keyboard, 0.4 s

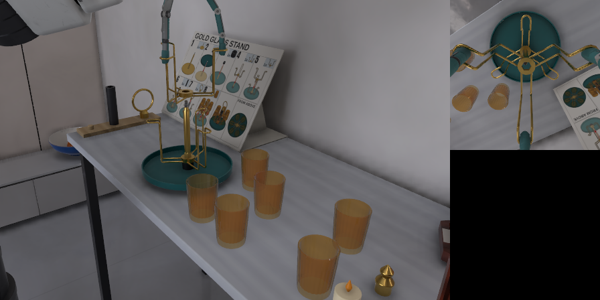R -87 177 927, 0 100 0, 39 0 92, 154, tips 0 -83 204, 73 43 203, -72 41 204. Base. Camera 482, 0 41 91, 100 -1 0

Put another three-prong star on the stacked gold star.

> d1 f7 s1 k1 z21 index 0 -1 0
